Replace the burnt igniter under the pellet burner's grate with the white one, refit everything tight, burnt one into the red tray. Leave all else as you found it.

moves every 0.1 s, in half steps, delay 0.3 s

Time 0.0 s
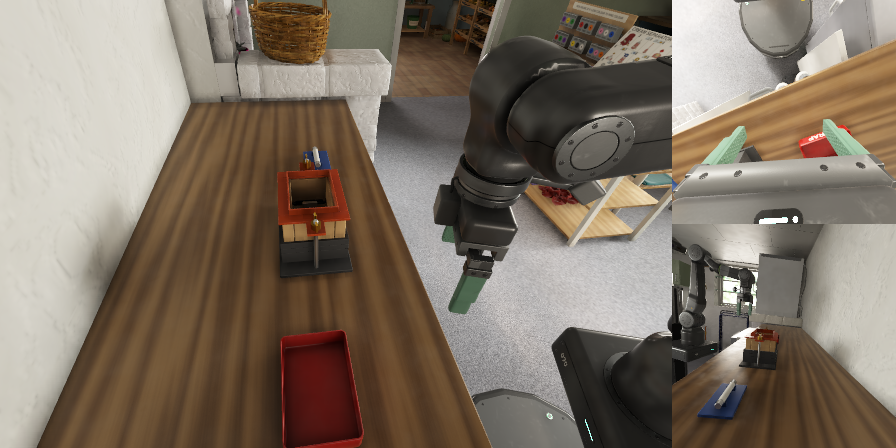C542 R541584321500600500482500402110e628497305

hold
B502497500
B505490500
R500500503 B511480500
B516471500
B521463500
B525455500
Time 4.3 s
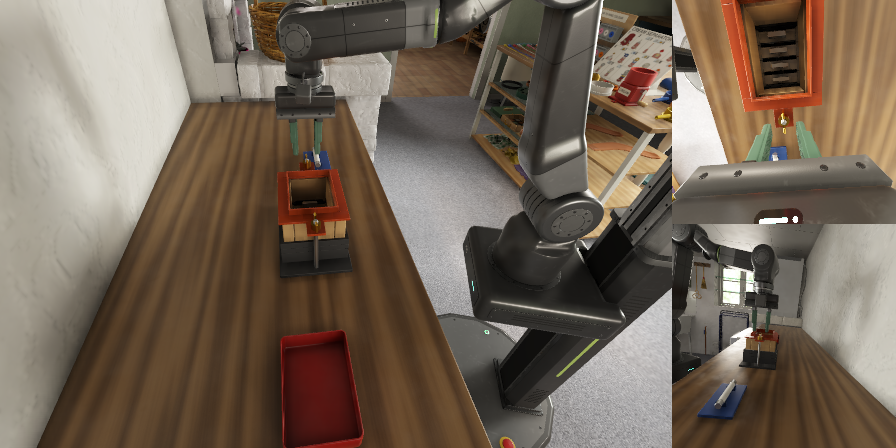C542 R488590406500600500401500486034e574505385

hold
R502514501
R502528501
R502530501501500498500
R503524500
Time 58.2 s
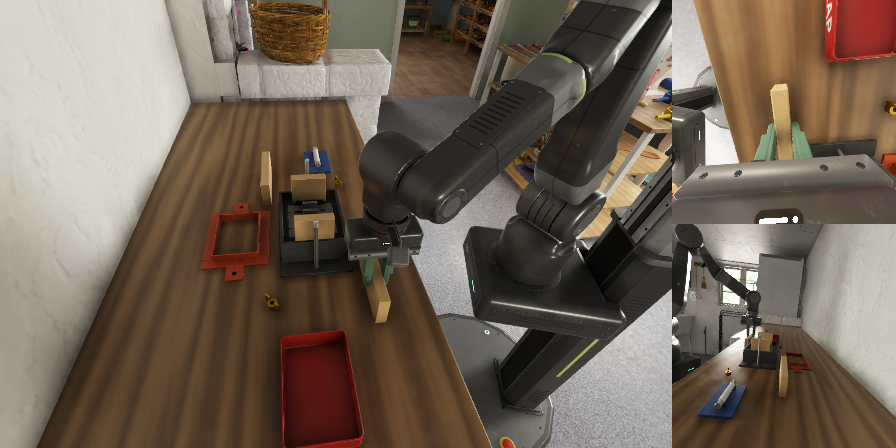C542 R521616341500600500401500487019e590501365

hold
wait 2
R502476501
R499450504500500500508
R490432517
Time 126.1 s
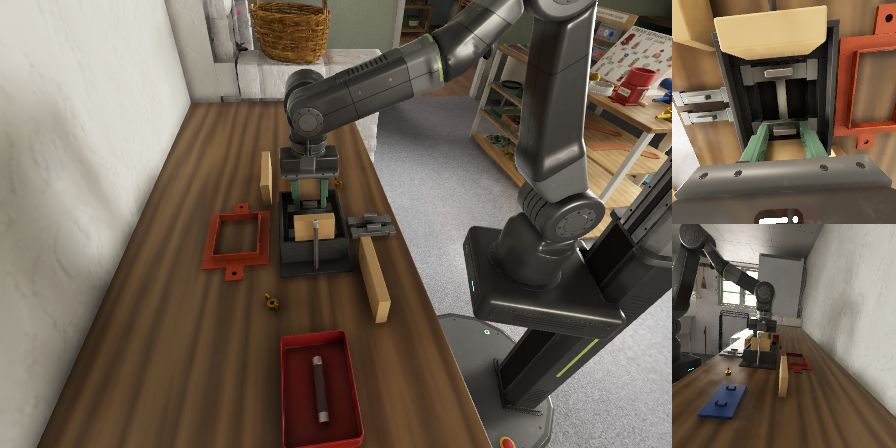C542 R490613390501600500401501486044e569508379

R537454500
R564468500
R589486501
R600504502
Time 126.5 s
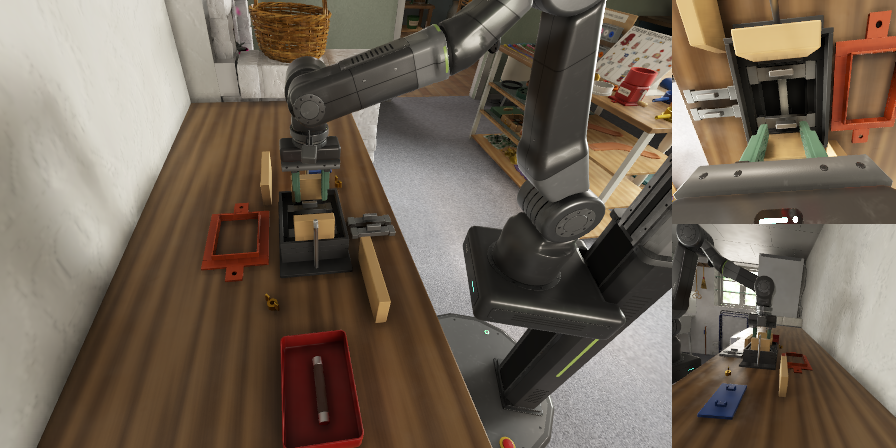C542 R493606390500600500401500486044e575505380

R600520502
R593530501500500500500
R566538501
R534540500
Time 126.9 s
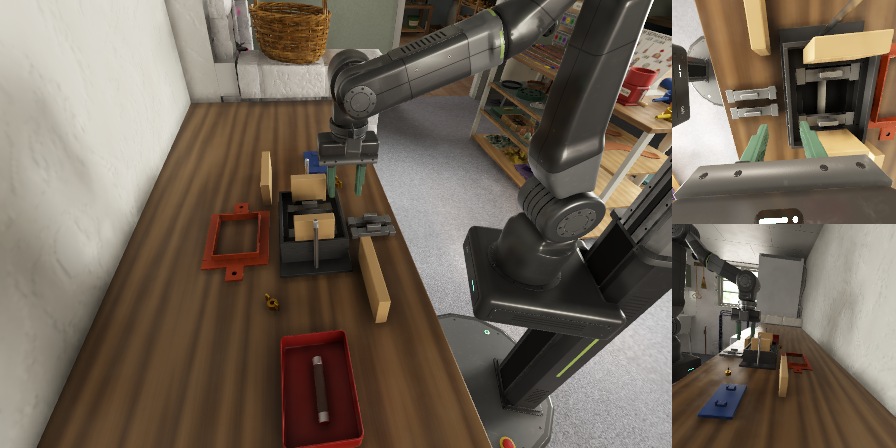C542 R514607390500600500401500486044e592499381

R513532499500500500500
R506522499
hold
R500502500
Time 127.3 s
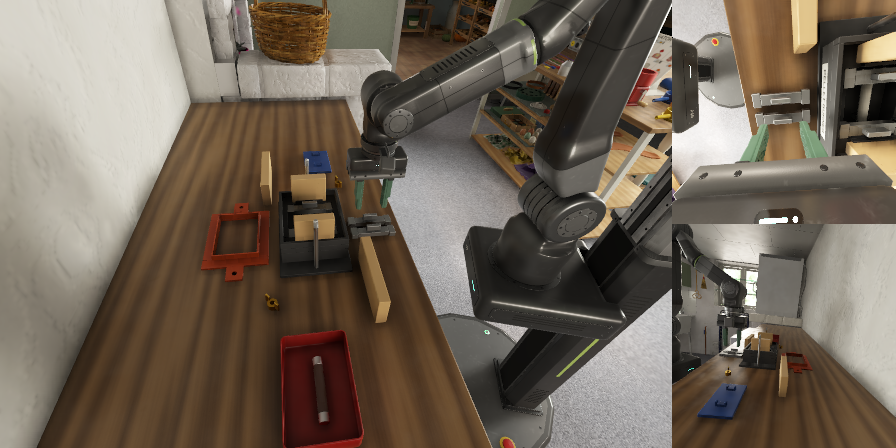C542 R523615391500600500401500486044e595498381

hold
hold
hold
hold
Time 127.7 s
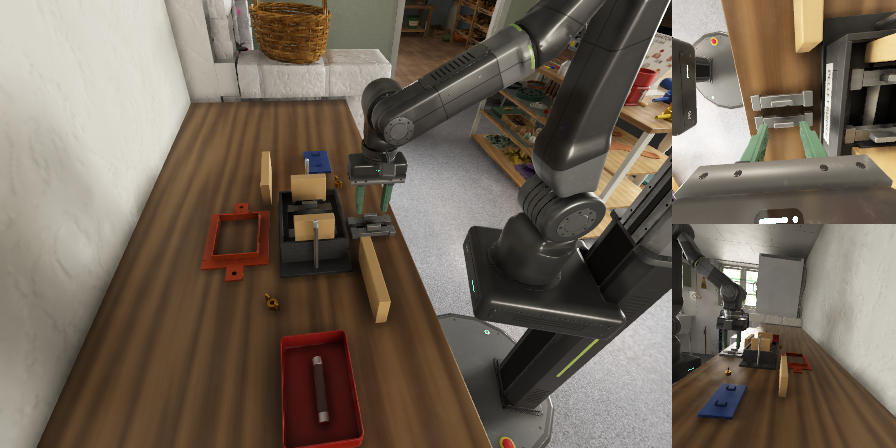C542 R523616391500600500401500486044e594498381

hold
R500500500
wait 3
R502512501
R502524501
R502524501
R503520500
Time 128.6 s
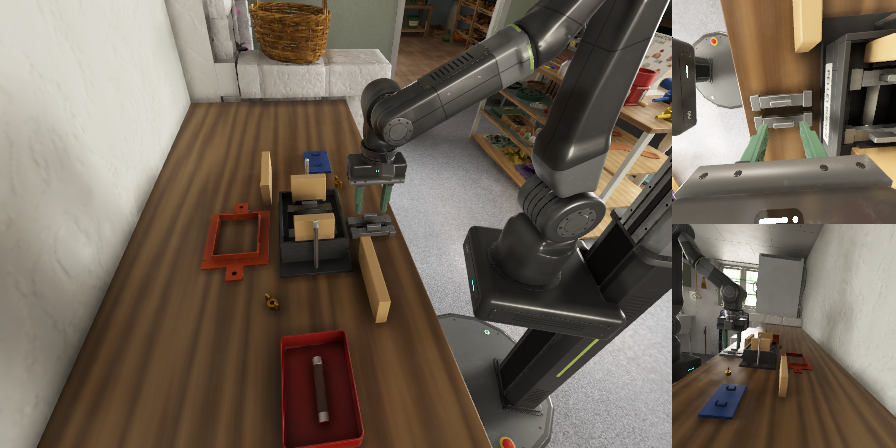C542 R523616391500600500401500486044e593499381

hold
R500502500
hold
R502500501500500500460
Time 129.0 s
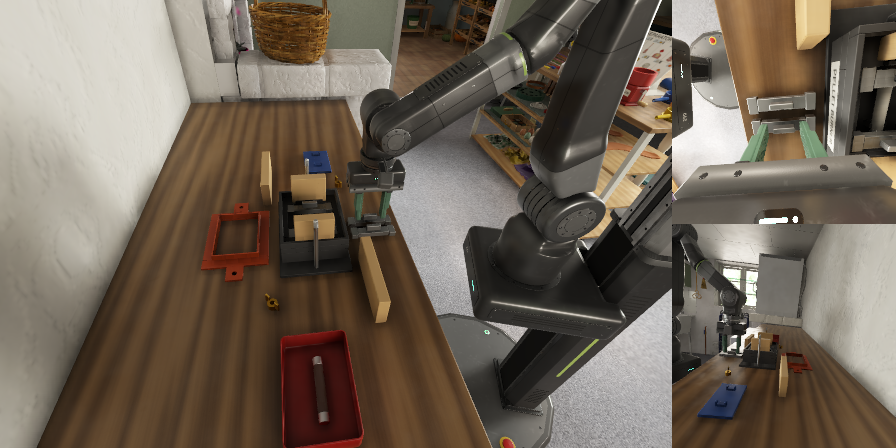C542 R523622391500600500401500486044e590499380

R502500501500500500460
R500498500500500500460
R501498498
R503500500500500500469
hold
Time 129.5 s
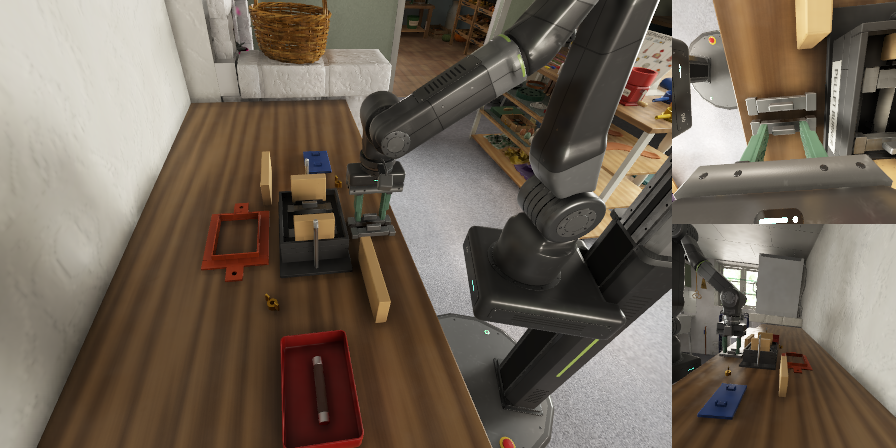C542 R523622391500600500401500486036e590499381

hold
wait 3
R500476500
R500448500
R495422496
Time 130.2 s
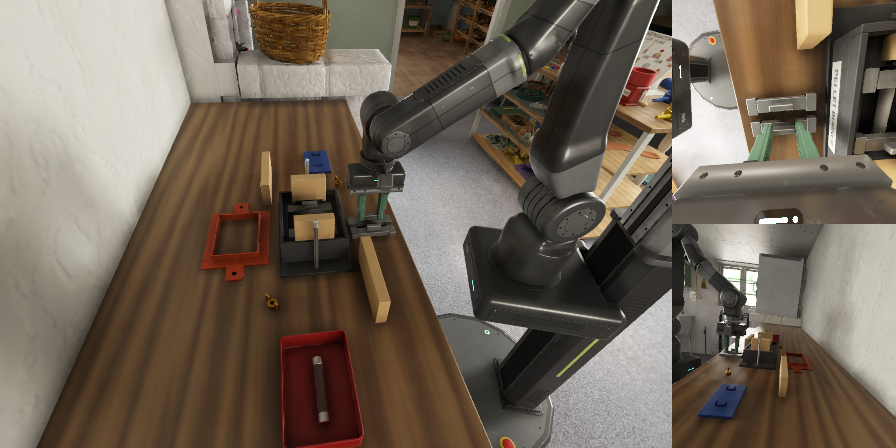C542 R523622391500600500401500486031e590499380

R487408491
R467416478500500497500
R442434470501500496500
R417462474502500494500
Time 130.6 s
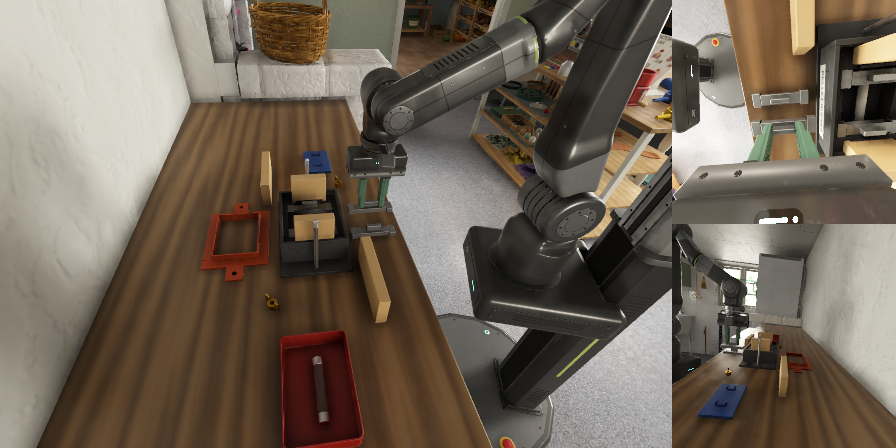C542 R521606390500600500401500486031e599497381

R404482482499500494500
R405504487499500494500
R416520493501500496500
R444532496
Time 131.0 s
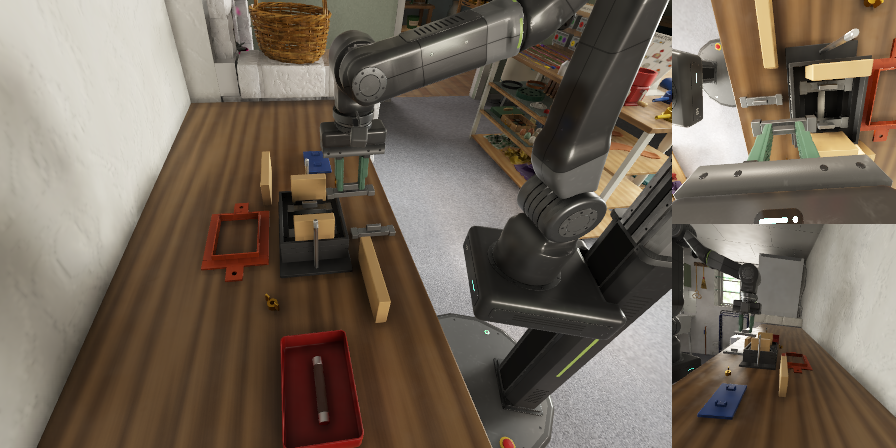C542 R505597384504600501401504486031e587500379

R474536498500500500500
R494530501
R502520501
hold
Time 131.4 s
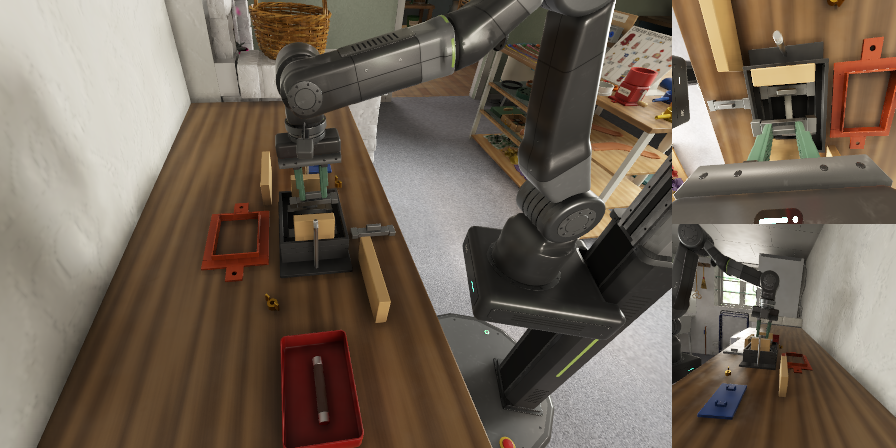C542 R491603382507600501401507486031e572506377

R503500500
hold
hold
R502506504
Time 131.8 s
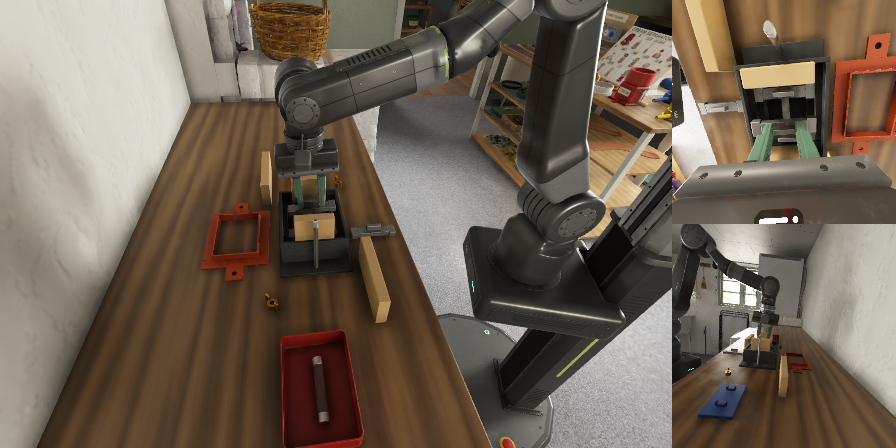C542 R491606382507600501401507486031e571507377

R502516504
R502518504
R500512503
R498506503
R495502504
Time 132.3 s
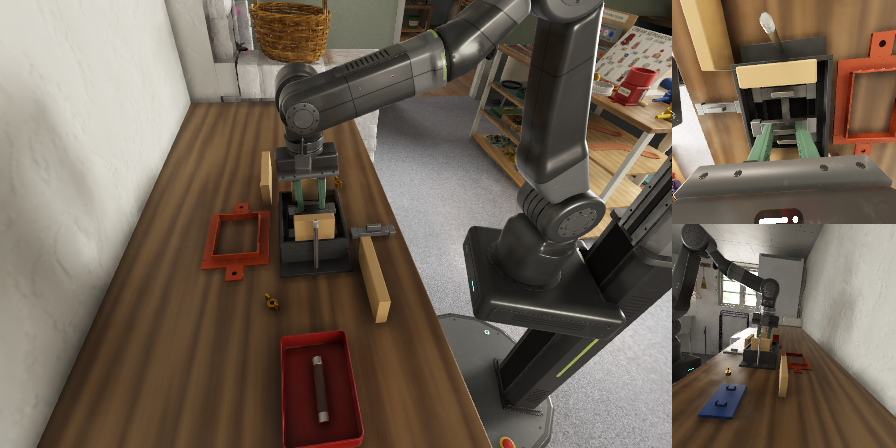C542 R491609383507600501401507486031e569508377

R498502503501500506500
R502504504499500512500
R503506502499500512500
R503506502
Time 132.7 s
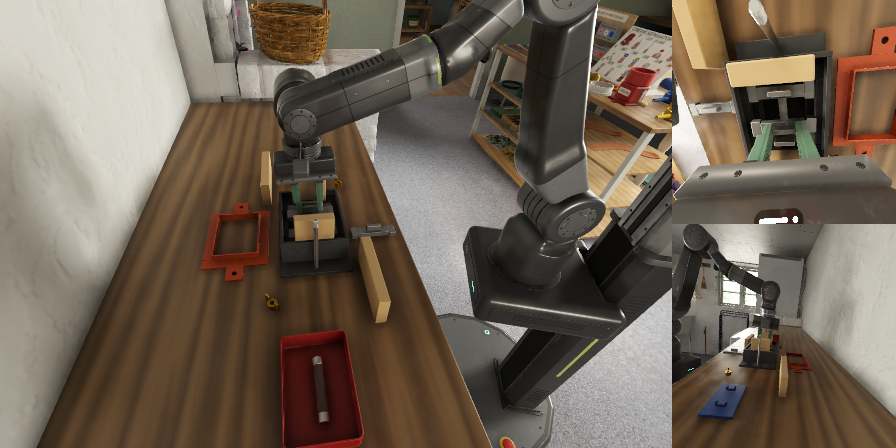C542 R490611384506600501401506486031e568508377

R504506501
R504504501499500502500
R503502500
hold
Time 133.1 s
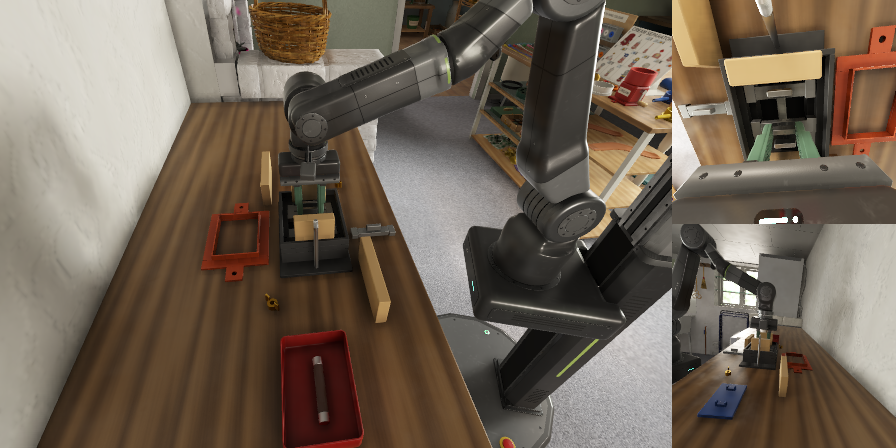C542 R490613384501600501401501486031e570507377

hold
R502500501500500500513
hold
hold
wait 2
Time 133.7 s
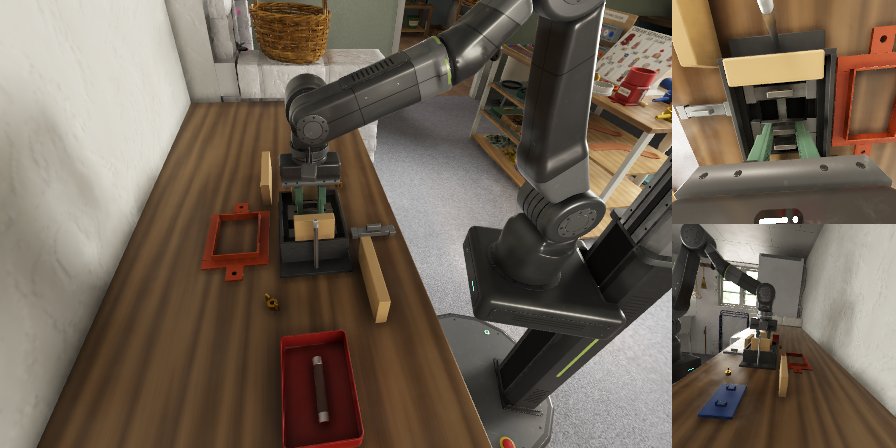C542 R490613384500600500401500486031e570507377

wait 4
R504498501
hold
hold
R503498500
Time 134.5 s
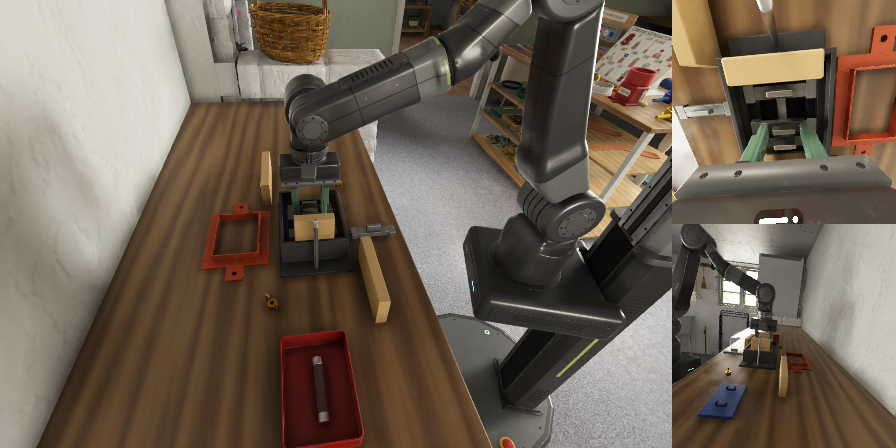C542 R490613384500600500401500486044e570507377

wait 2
R504476501
R510454500
R536454499
R564466495
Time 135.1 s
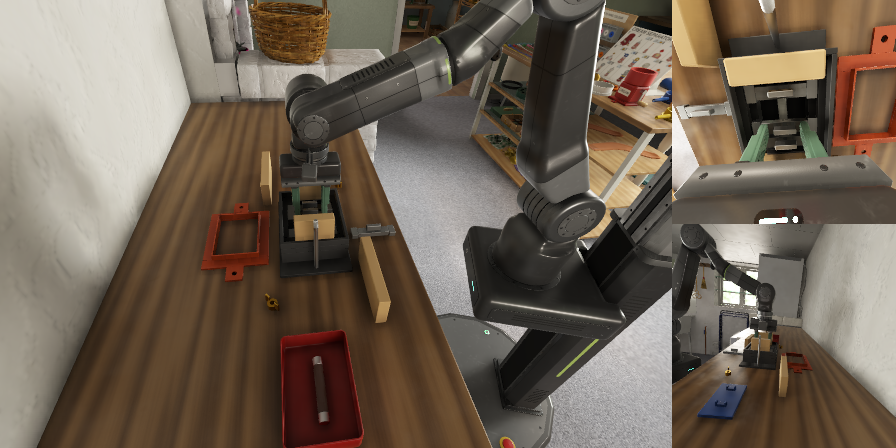C542 R491611384500600500401500486044e571507377

R589486494
R602504493
R604520494
R595530493
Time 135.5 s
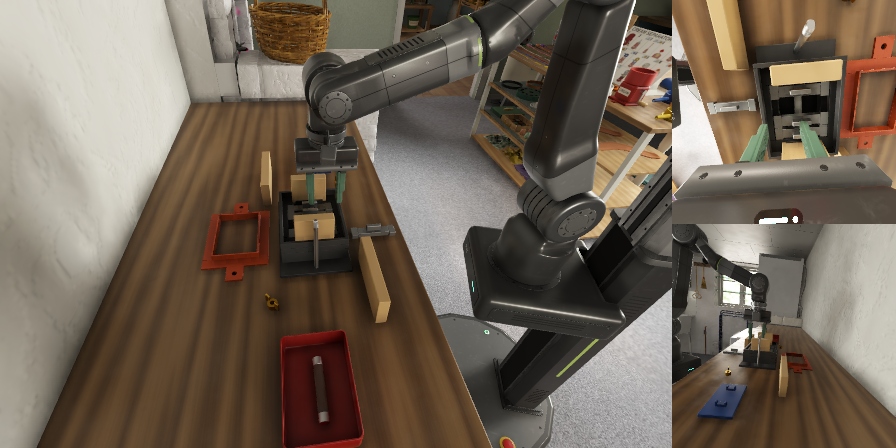C542 R503604383500600500401500486044e585501378

R566536494
R536540499
R514534501
R504522501
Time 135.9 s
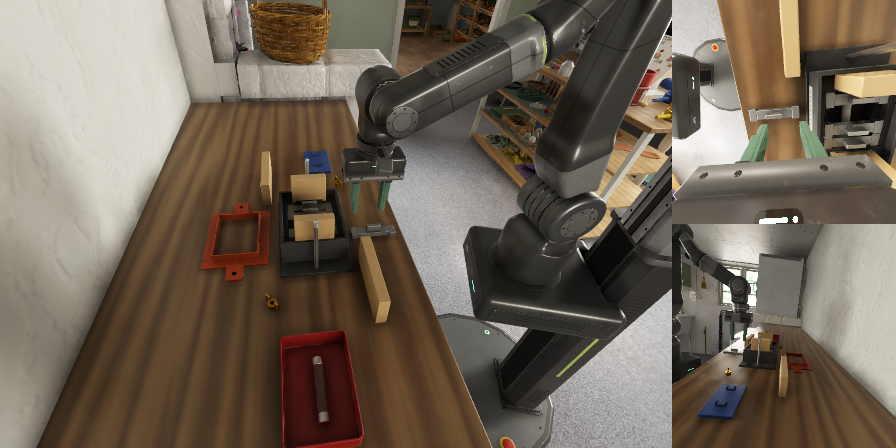C542 R523611382499600500401499486044e598498379

hold
R500502500
hold
hold
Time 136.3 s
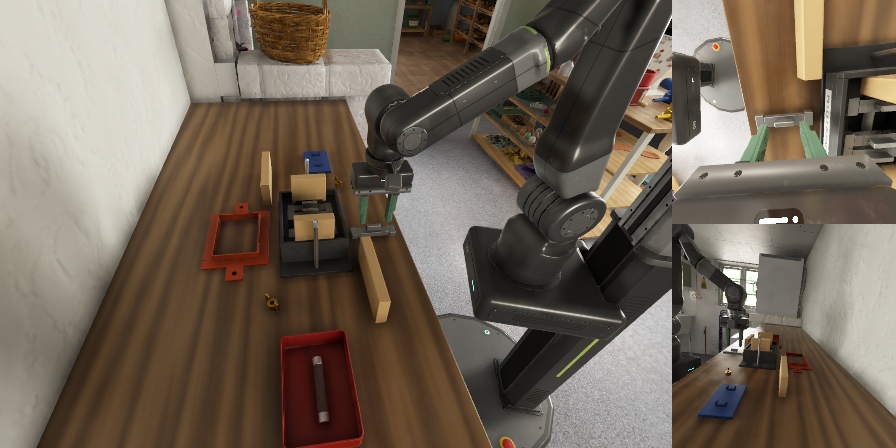C542 R525616382500600500401500486044e596498379

hold
hold
hold
R500500500
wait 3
R502512501
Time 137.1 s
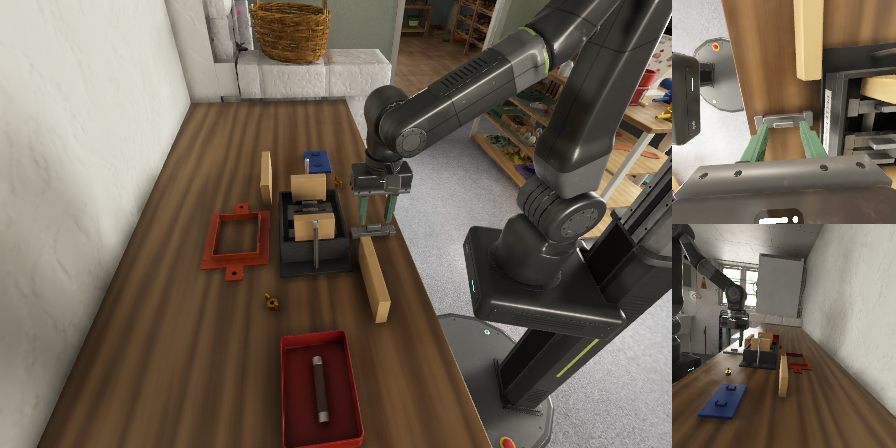C542 R524616382500600500401500486044e595498379

R502524501
R500524500
R503520500
R503512500
hold
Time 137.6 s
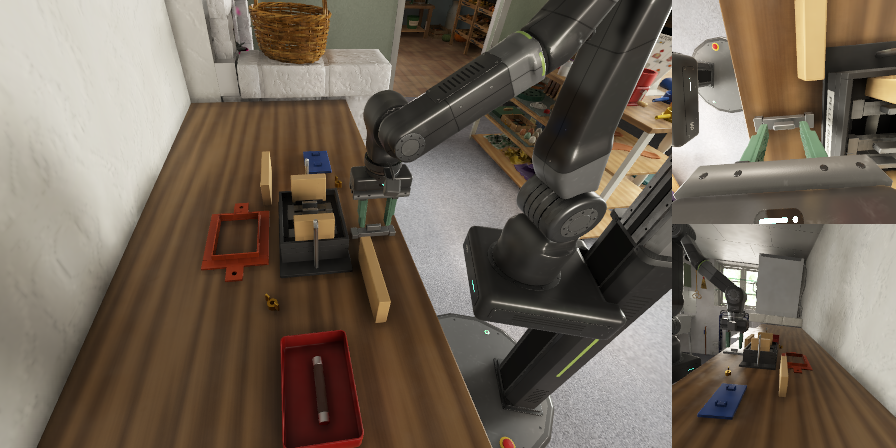C542 R524620382500600500401500486044e592499378

hold
R502498501500500500460
R502498501500500500460
R500498500500500500460
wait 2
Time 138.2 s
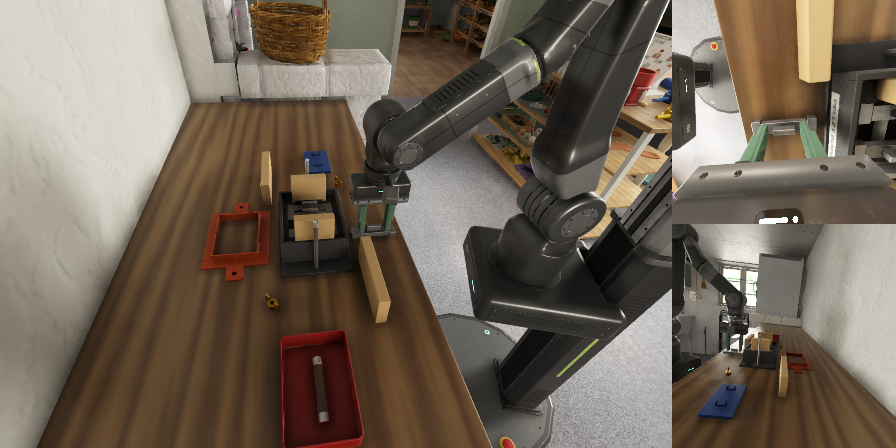C542 R524622382500600500401500486044e591499378

R502500501499500502490
R502500501499500502490
R502500501500500500490
hold
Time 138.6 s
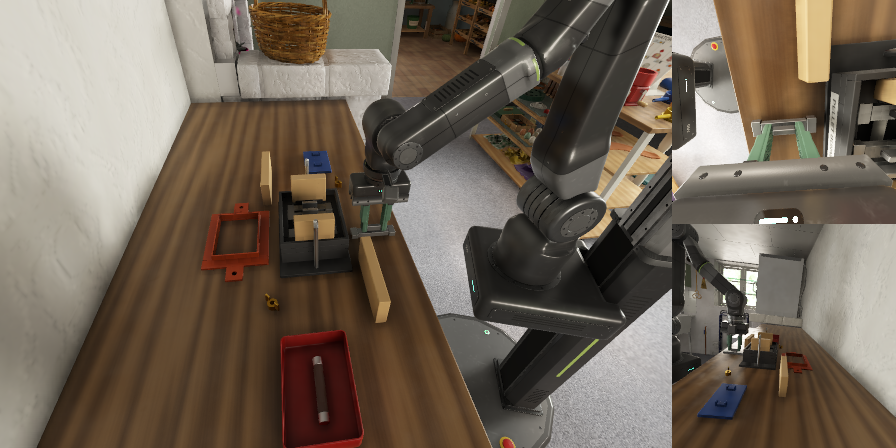C542 R524621382500600500401500486031e591499378

hold
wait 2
R502476501
R500450500
R496424499
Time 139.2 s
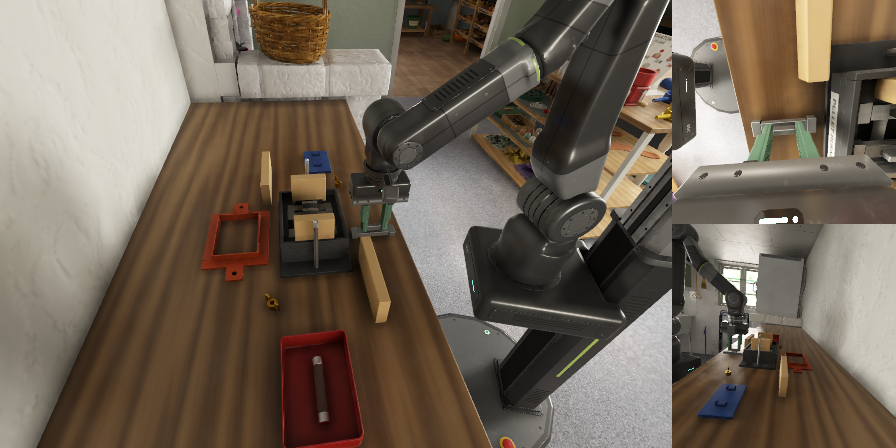C542 R524622382500600500401500486031e591499378

R486408499
R461414499500500497500
R435432497499500494500
R412460492500500493500
